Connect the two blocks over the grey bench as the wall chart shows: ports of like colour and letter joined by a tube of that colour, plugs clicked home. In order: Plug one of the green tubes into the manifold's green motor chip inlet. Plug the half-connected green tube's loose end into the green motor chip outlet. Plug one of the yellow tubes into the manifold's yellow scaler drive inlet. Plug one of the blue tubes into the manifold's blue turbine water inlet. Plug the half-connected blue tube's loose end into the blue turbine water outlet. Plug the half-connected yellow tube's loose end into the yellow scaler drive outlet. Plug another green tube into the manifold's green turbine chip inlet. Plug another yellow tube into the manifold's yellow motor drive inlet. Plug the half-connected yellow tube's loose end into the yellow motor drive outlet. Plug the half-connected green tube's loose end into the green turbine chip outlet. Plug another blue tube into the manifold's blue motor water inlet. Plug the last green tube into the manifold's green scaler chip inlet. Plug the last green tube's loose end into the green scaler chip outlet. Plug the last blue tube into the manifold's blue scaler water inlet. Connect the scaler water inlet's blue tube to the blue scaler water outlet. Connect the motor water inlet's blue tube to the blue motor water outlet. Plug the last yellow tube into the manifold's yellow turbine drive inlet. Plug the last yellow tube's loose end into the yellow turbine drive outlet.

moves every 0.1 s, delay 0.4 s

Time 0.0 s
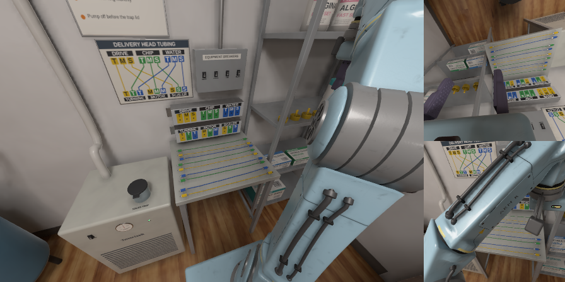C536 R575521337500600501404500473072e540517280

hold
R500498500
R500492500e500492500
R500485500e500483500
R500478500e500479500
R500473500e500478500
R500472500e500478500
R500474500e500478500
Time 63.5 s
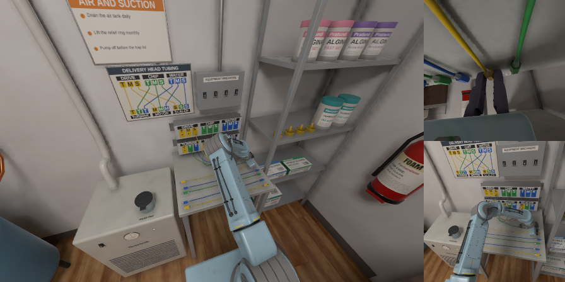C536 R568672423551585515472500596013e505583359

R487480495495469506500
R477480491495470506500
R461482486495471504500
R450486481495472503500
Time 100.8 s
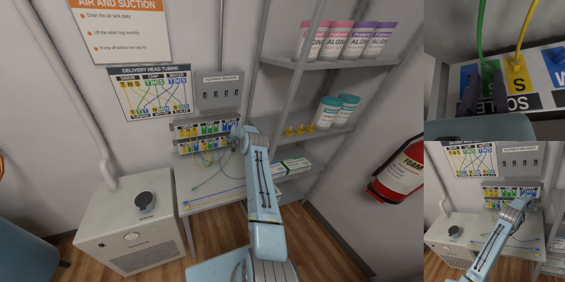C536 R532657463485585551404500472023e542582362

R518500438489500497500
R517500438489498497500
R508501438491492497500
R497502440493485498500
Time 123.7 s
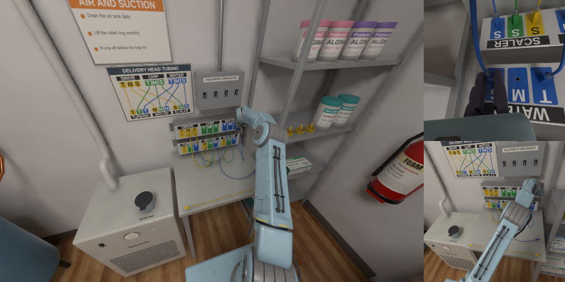C536 R544628464499584555405517473013e551570356

R496501515
R497501512
R498501508
hold
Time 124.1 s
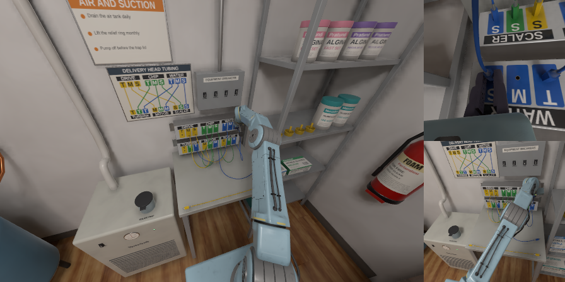C536 R542628468499584554405517472013e548576359

hold
hold
R499500504
R500500501503499500510
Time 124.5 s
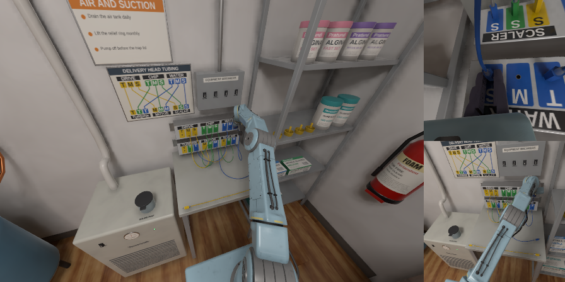C536 R541628471500585553405517473013e545582363

R500500500502500500509
R500500501501500500500
hold
R500498498
R499488489500501500500
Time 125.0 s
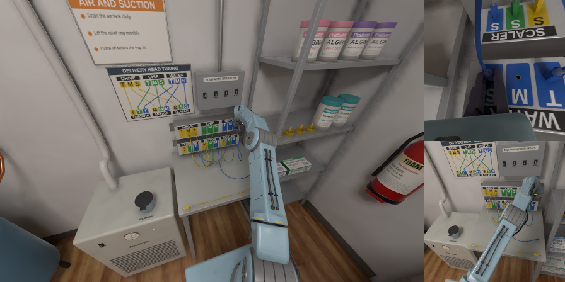C536 R541628470499584554405517473014e546580361

R500477478499503500500
R508474463494510500500
R517480450489518501500
R522489442488525502500e501454468
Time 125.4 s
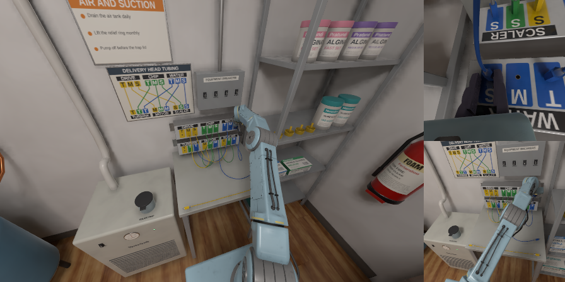C536 R541628470499584555405517473023e547579361

R523500440490528503500
R521519446495528504500
R518534452500527504500
R515544459504526503500
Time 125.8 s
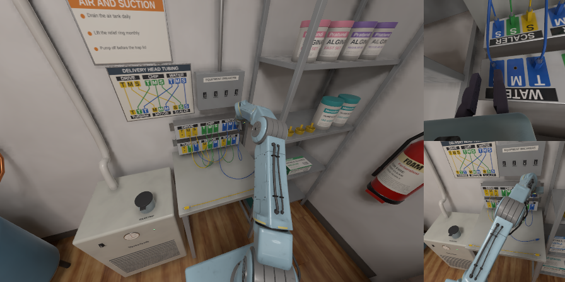C536 R546618452508589546402514490023e548556347

R513547463506525501500
R512547465506524500500
R512545466506523500500
R514547467506522499500
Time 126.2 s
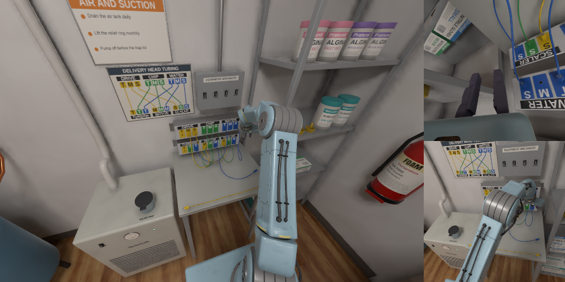C536 R553625432518591537404509525023e546546339

R514549471506521499500
R515548478505517499500
R514539490503509499500
R510527498
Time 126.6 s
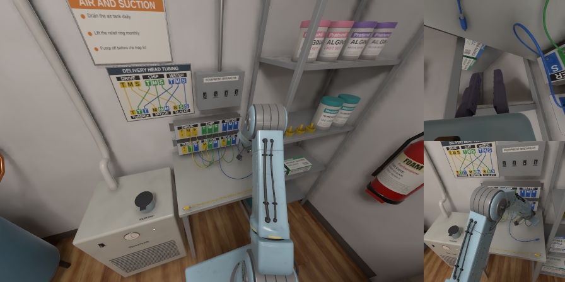C536 R559645416530588537419504558023e534545339

R505513501
hold
hold
hold
